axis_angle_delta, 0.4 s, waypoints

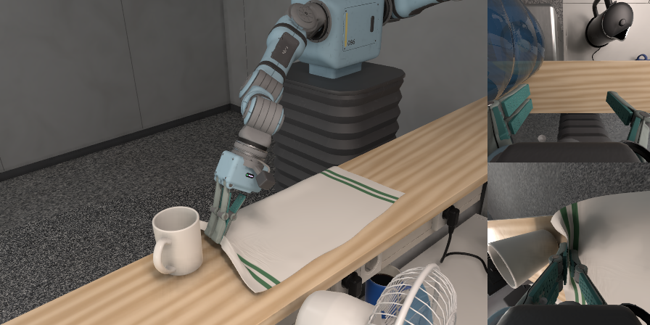R 365 -731 30, 3 -55 -83, 10 83 -55, 3. L 536 85 225, 0 0 -100, 0 -100 0, 120. Camera 960 -1103 511, -72 53 -44, 62 78 -6

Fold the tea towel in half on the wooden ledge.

right position: -0.2 3.6 3.4; rotation: -0.91 0.02 0.42 10.7; gripper: 0.4
left position: 0.0 0.0 0.0
